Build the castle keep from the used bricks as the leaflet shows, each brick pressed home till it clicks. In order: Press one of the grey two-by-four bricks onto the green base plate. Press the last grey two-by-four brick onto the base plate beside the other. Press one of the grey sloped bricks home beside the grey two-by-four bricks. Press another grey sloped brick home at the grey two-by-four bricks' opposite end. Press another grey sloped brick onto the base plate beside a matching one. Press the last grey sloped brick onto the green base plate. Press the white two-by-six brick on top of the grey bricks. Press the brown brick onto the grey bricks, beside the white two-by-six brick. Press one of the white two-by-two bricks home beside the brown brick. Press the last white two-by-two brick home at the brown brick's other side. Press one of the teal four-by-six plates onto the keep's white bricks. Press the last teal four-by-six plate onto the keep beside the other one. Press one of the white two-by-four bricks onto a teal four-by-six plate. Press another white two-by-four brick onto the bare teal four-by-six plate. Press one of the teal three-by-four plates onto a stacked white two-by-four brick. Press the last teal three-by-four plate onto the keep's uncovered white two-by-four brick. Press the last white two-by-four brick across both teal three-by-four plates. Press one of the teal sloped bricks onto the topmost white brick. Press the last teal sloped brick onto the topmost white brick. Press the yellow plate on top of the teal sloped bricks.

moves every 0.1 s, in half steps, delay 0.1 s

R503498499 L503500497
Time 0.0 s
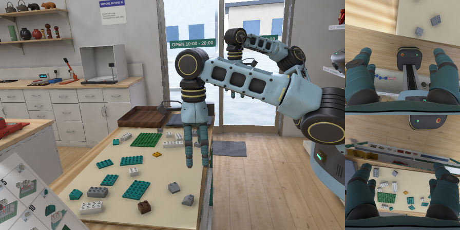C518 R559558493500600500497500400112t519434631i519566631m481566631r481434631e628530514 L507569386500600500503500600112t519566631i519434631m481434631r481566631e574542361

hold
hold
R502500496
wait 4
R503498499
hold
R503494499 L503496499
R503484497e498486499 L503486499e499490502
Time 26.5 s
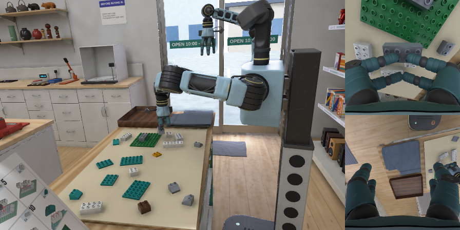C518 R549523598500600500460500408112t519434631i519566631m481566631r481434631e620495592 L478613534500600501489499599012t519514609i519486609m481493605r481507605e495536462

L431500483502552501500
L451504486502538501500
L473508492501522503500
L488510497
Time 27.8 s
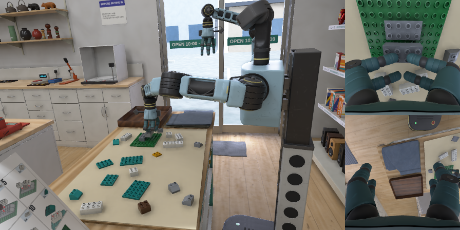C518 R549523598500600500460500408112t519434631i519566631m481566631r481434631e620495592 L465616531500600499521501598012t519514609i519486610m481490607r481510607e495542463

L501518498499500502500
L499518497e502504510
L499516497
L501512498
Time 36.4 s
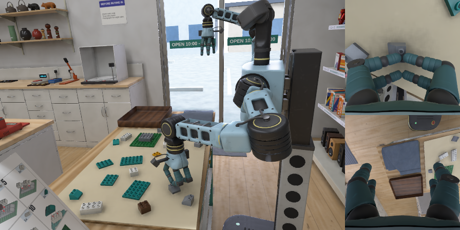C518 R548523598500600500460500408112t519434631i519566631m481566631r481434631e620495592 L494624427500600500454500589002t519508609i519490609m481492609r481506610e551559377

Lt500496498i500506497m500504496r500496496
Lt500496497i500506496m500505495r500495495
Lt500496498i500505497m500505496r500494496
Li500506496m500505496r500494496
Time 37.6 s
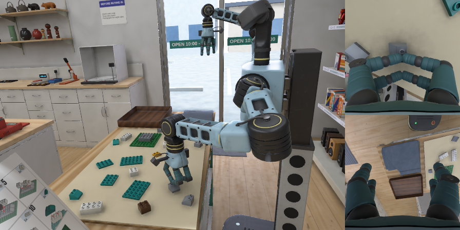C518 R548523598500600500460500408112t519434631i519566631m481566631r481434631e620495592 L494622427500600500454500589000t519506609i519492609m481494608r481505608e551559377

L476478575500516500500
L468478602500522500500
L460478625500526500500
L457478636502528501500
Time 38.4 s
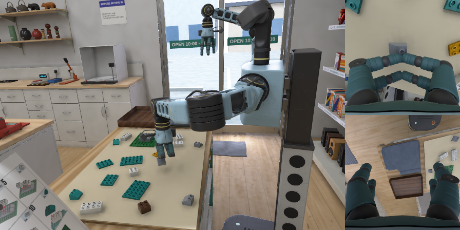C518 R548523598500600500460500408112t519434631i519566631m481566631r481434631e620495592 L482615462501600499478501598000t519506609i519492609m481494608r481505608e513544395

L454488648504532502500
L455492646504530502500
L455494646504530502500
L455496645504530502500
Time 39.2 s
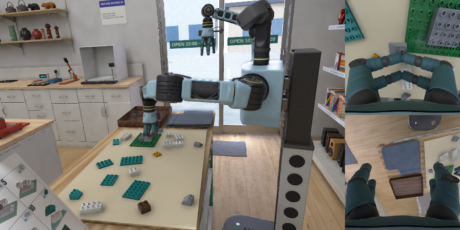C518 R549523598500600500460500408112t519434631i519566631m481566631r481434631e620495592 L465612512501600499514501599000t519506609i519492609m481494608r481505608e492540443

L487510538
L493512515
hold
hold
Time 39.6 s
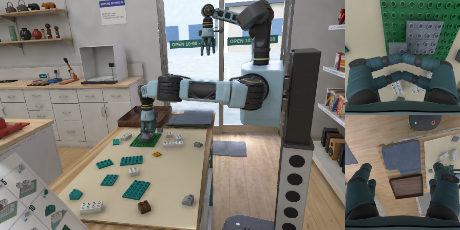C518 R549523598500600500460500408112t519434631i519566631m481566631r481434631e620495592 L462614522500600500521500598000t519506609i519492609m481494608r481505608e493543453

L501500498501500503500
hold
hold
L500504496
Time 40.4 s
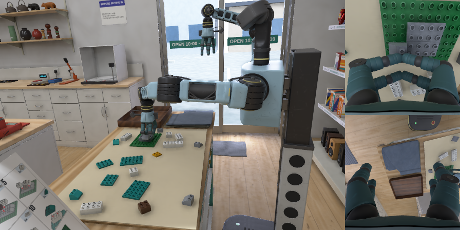C518 R549523598500600500460500408112t519434631i519566631m481566631r481434631e620495592 L462616521500600500520500598000t519506609i519492609m481494608r481505608e493544453

L502518501
L503516499
L501514498
L501510498
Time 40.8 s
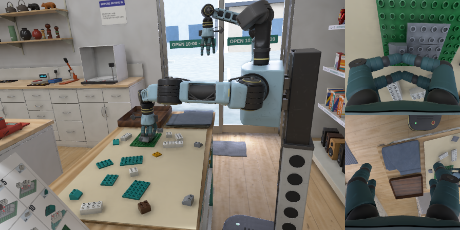C518 R549523598500600500460500408112t519434631i519566631m481566631r481434631e620495592 L462619522500600500520500598000t519506609i519492609m481494608r481505608e492546454

L501508498
L501506498
L502506496
L502510496
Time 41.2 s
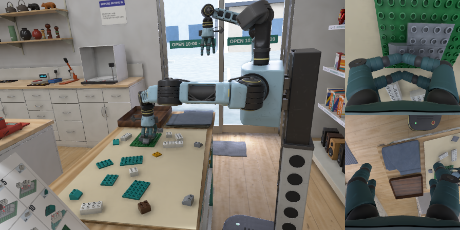C518 R549523598500600500460500408112t519434631i519566631m481566631r481434631e620495592 L462621522500600500520500598000t519506609i519492609m481494608r481505608e492547454

L501514494
L502520492
L500524491
L500524491
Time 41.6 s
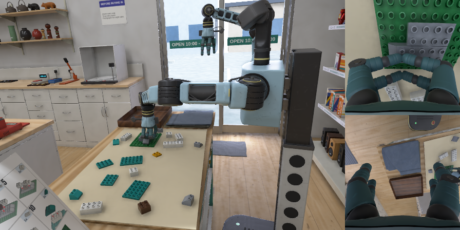C518 R549523598500600500460500408112t519434631i519566631m481566631r481434631e620495592 L462622522499600501520499598000t519506608i519492608m481494608r481505608e492547454

L502524492e501508503
L502524492e501506503
Le500508504
hold
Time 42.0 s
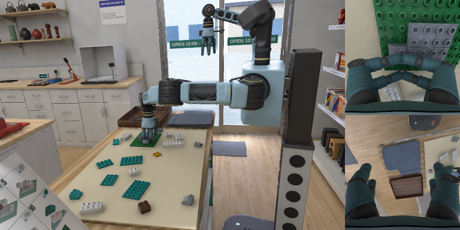C518 R549523598500600500460500408112t519434631i519566631m481566631r481434631e620495592 L462623522498600501521499598000t519506607i519492606m481494608r481505608e492547454

hold
hold
L501508494
L502496496t500497499i500506498m500505496r500495496
L501494498t500499500i500502499m500502499r500498499
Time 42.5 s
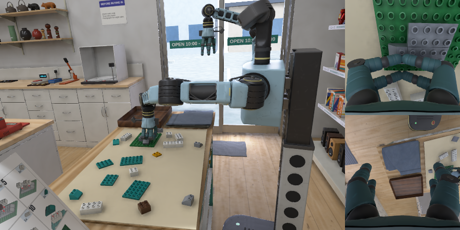C518 R549523598500600500460500408112t519434631i519566631m481566631r481434631e620495593 L462623522499600500521500598000t519506607i519492607m481494608r481505608e492547454

Lt500501499i500499499m500499500r500501500
Lt500502499i500498499m500498500r500502500
Li500498499
Lt500502501i500500501m500498500r500503500
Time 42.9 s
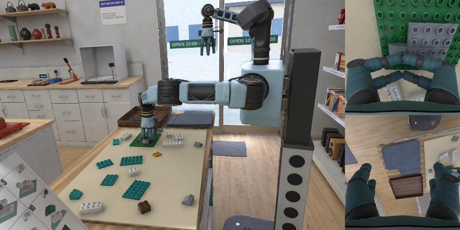C518 R548523598500600500460500408112t519434631i519566631m481566631r481434631e620495593 L462622522500600500520500598000t519508606i519491606m481492608r481507609e493547454

Lt500505502i500496502m500495500r500507500
L501496498t500505502
L501494498t500505502
L503490499t500504501
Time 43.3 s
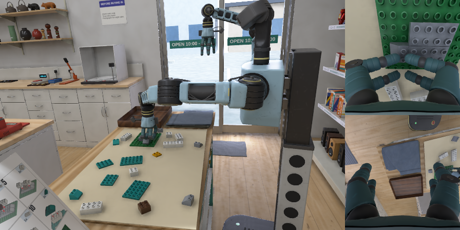C518 R549523598500600500460500408112t519434631i519566631m481566631r481434631e620495593 L462622522500600500520500598007t519512608i519488608m481488608r481513609e493546454

L503488499
L503490497t500501500
L502494496t500499500m500499500
Li500499501
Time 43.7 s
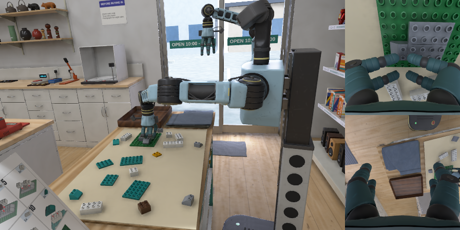C518 R549523598500600500460500408112t519434631i519566631m481566631r481434631e620495593 L462620522500600500520500598011t519515608i519487608m481487608r481514609e492546454

hold
Lt500500501
hold
hold
hold
L502500496
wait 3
L507490479500494500500
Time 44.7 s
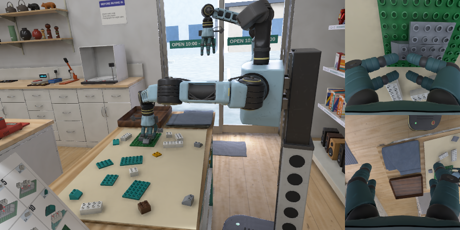C518 R549523598500600500460500408112t519434631i519566631m481566631r481434631e620495593 L462620521500600500520500598011t519514609i519486609m481486609r481514609e492546453

L517482457500486500500
L529480427500476500500
L539484401500466500500
L546488380500460500500
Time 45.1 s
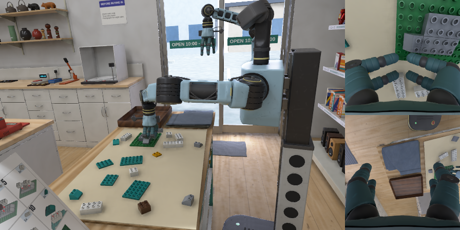C518 R549523598500600500460500408112t519434631i519566631m481566631r481434631e620495593 L465618514499600500511500599011t519514609i519486609m481486609r481514609e492543446

L550490369499456497500e525478370
L551492365499452497500
L555492362499452497500
L555492362499452497500
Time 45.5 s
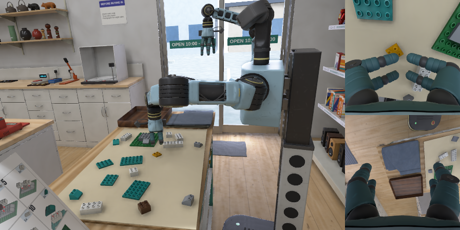C518 R549523598500600500460500408112t519434631i519566631m481566631r481434631e620495593 L473616491499600501484499599011t519514609i519486609m481486609r481514609e496539424

L555492362499452497500
L554494364497452497500
L557496363496452498500
L556498365496452498500
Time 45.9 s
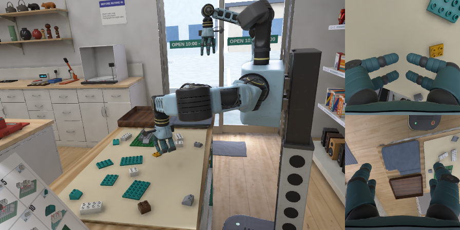C518 R549523598500600500460500408112t519434631i519566631m481566631r481434631e620495593 L483615467499600501456498590011t519514609i519486609m481486609r481514609e508542400

L556500365496452498500
L554502364497452497500
L555504362499452497500e660576444
L555506362499452497500e670572461
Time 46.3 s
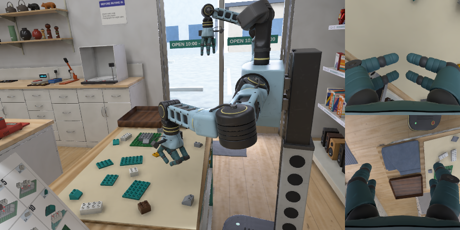C518 R549523598500600500460500408112t519434631i519566631m481566631r481434631e620495593 L492615443499600501432499574011t519514609i519486609m481486609r481514609e532553381

L556508365496452498500e664562483
L554508373496456498500e644544503
L548508386496460498500e625528511
L538508408496468498500
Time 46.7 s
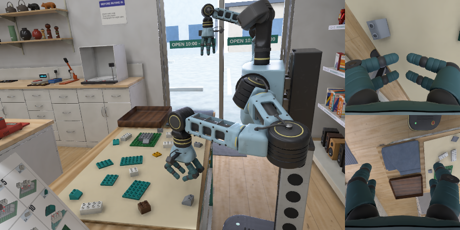C518 R549523598500600500460500408112t519434631i519566631m481566631r481434631e620495593 L501616421499600502415498552011t519514609i519486609m481486609r481514609e561565377

L527506431496476498500
L517504459496486498500e531492503
Le513490500
hold
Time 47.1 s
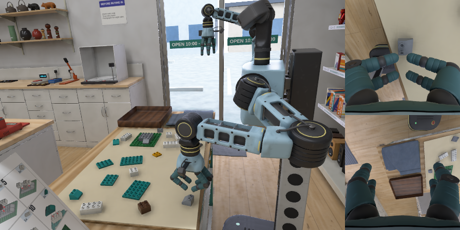C518 R549523598500600500460500408112t519434631i519566631m481566631r481434631e620495593 L505617409500600501408499540011t519514609i519486609m481486609r481514609e575566379

hold
hold
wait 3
L501500503
hold
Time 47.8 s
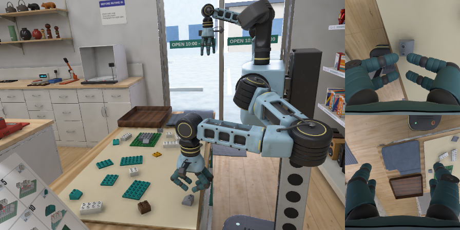C518 R549523598500600500460500408112t519434631i519566631m481566631r481434631e620495593 L505617409500600500408500540011t519514609i519486609m481486609r481514609e575565379

hold
hold
L500508500
L500518500
L500526500
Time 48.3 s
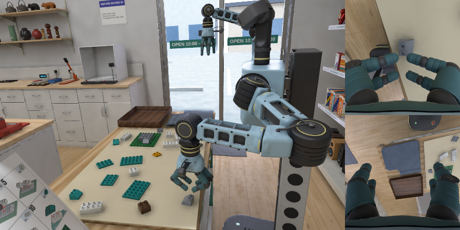C518 R549523598500600500460500408112t519434631i519566631m481566631r481434631e620495593 L505618409500600500408500540011t519514609i519486609m481486609r481514609e575565379

L500528500
L502522501
L502516501
hold
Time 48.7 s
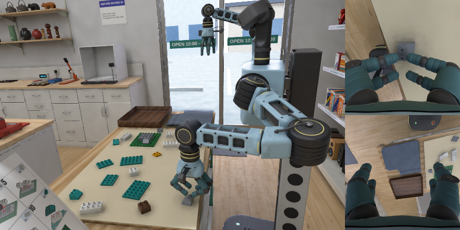C518 R549523598500600500460500408112t519434631i519566631m481566631r481434631e620495593 L505622410500600500408500540011t519514609i519486609m481486609r481514609e574564378

hold
hold
Lt500495499i500505500m500504500r500495500
Lt500495499
Lt500495500i500505500m500504501
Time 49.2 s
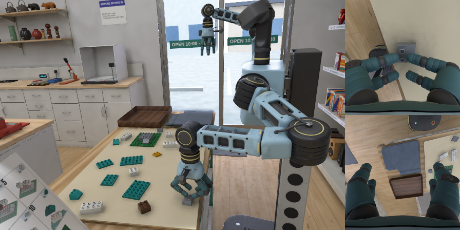C518 R549523598500600500460500408112t519434631i519566631m481566631r481434631e620495593 L505623410500600500408500540010t519513609i519487609m481487609r481513609e574564378

Lt500495500i500505500m500504500r500495500
Lt500496500i500505500m500505500r500495500
Lt500496500m500505500
Lt500499500i500501499m500501500r500500499
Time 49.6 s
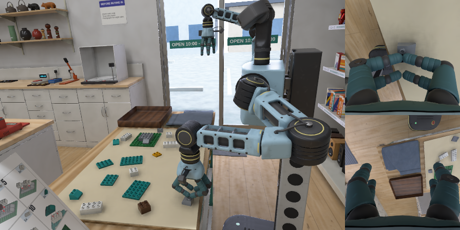C518 R549523598500600500460500408112t519434631i519566631m481566631r481434631e620495593 L505623410500600500408500540000t519507609i519493609m481492609r481507609e574564378

Lt500498497i500504496m500503497r500498497
Lt500496496i500507494m500505495r500495495
Lt500497497i500506495m500504496r500495497
Lt500496498i500506496
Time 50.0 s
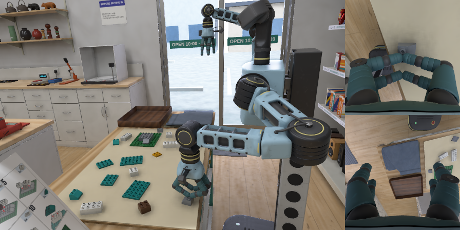C518 R549523598500600500460500408112t519434631i519566631m481566631r481434631e620495593 L505623410500600500408500540000t519507609i519493609m481494608r481506608e574564378

hold
Lt500496497m500504497
L502488501i500507495r500496497
L502472501e502506501
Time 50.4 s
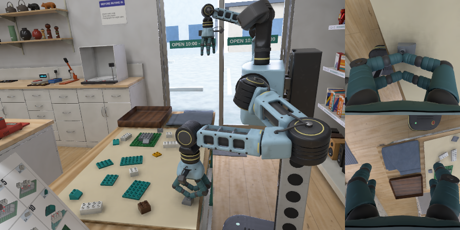C518 R549523598500600500460500408112t519434631i519566631m481566631r481434631e620495593 L505623410500600500408500540000t519506609i519493609m481494608r481506608e574564378

L502448501r500495497e502506501
L501432498m500505497e496494498
L500436500t500495497i500508494m500505496r500495496e494484495
L502452501m500506496r500494496e494482495
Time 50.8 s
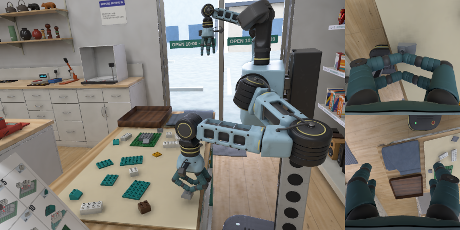C518 R549523598500600500460500408112t519434631i519566631m481566631r481434631e620495592 L505616410500600500408500540000t519506609i519493609m481494608r481505608e575565378

L502474501e495486496
Lt500495496
hold
hold
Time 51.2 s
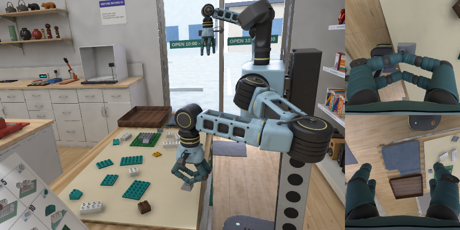C518 R549523598500600500460500408112t519434631i519566631m481566631r481434631e620495592 L505610410500600500408500540000t519506609i519493609m481494608r481505607e574562378

B500500499
R502500501 B500501489
B501502472
B502503457
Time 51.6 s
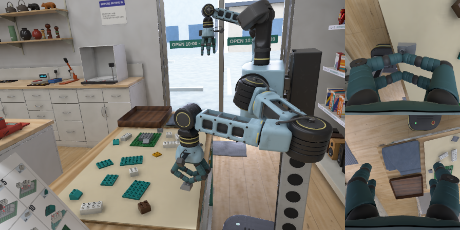C518 R550523598500600500459500409112t519434631i519566631m481566631r481434631e621495592 L504610411500600500409500541000t519506609i519493609m481494608r481505607e572562378

B502504452
B502503458
B501502473
hold
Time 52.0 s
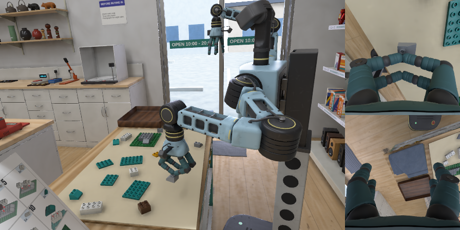C518 R564523603500600500447500415112t519434631i519566631m481566631r481434631e634495587 L492610424500600500415500553000t519506609i519493609m481494608r481505607e555562382

hold
hold
hold
hold
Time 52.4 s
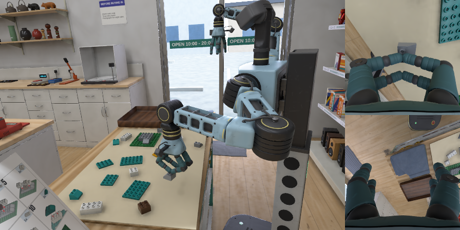C518 R565523603500600500446500416112t519434631i519566631m481566631r481434631e634495587 L492610425500600500416500554000t519506609i519493609m481494608r481505607e555562382

L498496519500506500500
L492494541500512500500
L485492575500522500500
L478492600500530500500
L474492623500536500500
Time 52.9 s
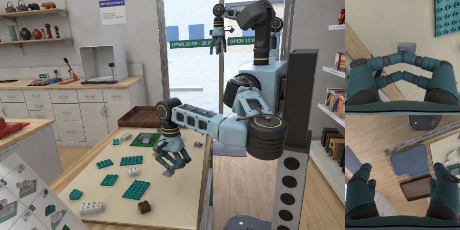C518 R565523603500600500446500416112t519434631i519566631m481566631r481434631e634495587 L490609431500600500419500559000t519506609i519493609m481494608r481505607e548561382

L474492633501540498500
L473494640503542499500
L472494641503542499500
L472496641502542501500
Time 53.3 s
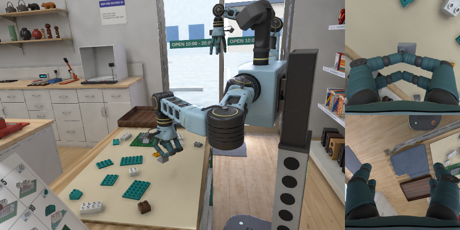C518 R564523603500600500446500416112t519434631i519566631m481566631r481434631e634495587 L485608453501600499435502576000t519506609i519493609m481494608r481505607e523554387

L472498641502542501500
L472500641502542501500e390456614
L472500641504542500500e405458624
L472502641504542502500
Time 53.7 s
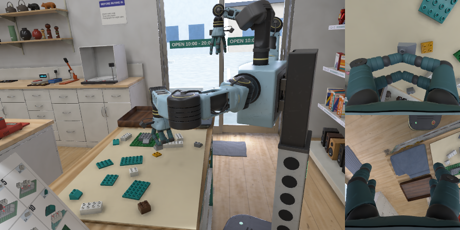C518 R564523604500600500446500416112t519434631i519566631m481566631r481434631e634495587 L480608478501600498457502590000t519506609i519493609m481494608r481505607e500547405

L472504641504542502500
L471506643504542502500t500495497i500509493
L471508643502542501500
L472508641502542501500
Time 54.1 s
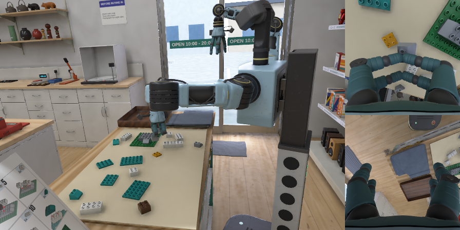C518 R565523604500600500446500416112t519434631i519566631m481566631r481434631e634495587 L474609506502600498484502599000t519506609i519493609m481494608r481505607e485542436

L473508640504542502500
L473510631504540502500
L476510619504536502500
L481512595504528502500
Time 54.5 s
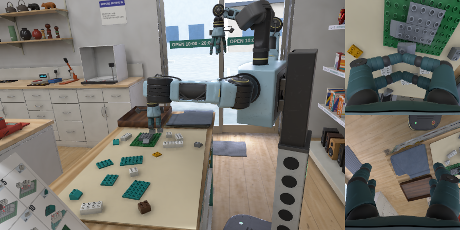C518 R565523604500600500446500416112t519434631i519566631m481566631r481434631e634495587 L469611527502600497506503600000t519506609i519493609m481494608r481505607e484543454

L487514567504520502500
L492514536504512502500
L495512515
L497508503
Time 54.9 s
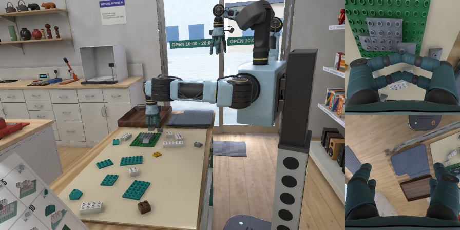C518 R565523604500600500446500416112t519434631i519566631m481566631r481434631e634495587 L467613541502600498520502598000t519506609i519493609m481494608r481505607e486546469

hold
hold
hold
hold
hold
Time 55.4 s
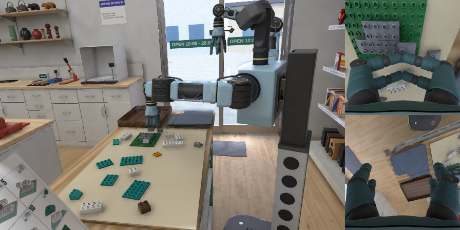C518 R565523604500600500446500416112t519434631i519566631m481566631r481434631e634495587 L466614541501600499521501598000t519506609i519493609m481494608r481505607e486547469

L502498496
L503498495
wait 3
L500504500
L500508504502500501500
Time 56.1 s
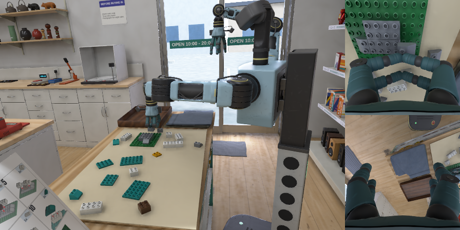C518 R565523604500600500446500416112t519434631i519566631m481566631r481434631e634495587 L466614541501600499521501598000t519506609i519493609m481494608r481505607e486547469

L501514503
L502518501
L501520498
L502520496
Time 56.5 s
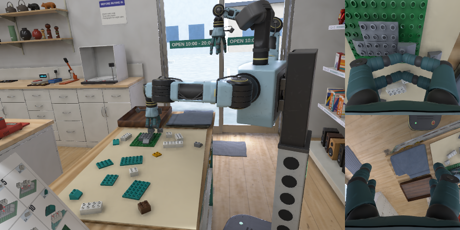C518 R565523604500600500446500416112t519434631i519566631m481566631r481434631e634495587 L466617542501600499521501598000t519506609i519493609m481494608r481505607e486548469

L500516496
L500514496
L501510498
L501508498
